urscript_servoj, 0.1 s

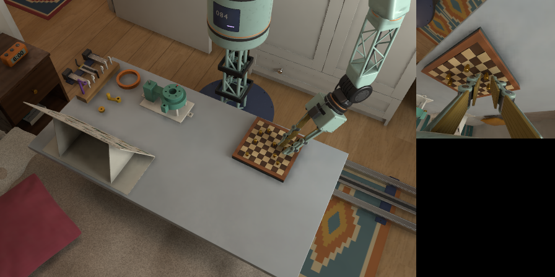R joints -62 69 111 107 -39 -1, 495 449 57, 46 -43 -78, 68 73 -1, 27. Torso joints 346. Camera 1377 594 1350, -49 -28 -83, -47 88 -1
servoj([-1.0887, 1.1958, 1.9346, 1.8604, -0.6812, -0.0253])
rq_move(216)
set_torso([0.346])

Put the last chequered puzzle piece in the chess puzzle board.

servoj([-1.0907, 1.1544, 1.9565, 1.8853, -0.6865, -0.0547])
